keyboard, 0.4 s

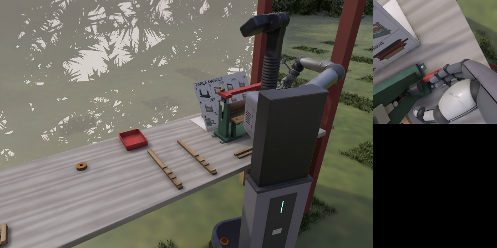R 544 565 1475, -76 43 -49, 20 87 46, 46, tips 13 10 104, 17 68 106, 3 69 105, -10 69 102. Base. Camera 771, -1 47 88, 100 3 0

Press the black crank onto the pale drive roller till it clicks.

> d2 r7 w1 i1 l1
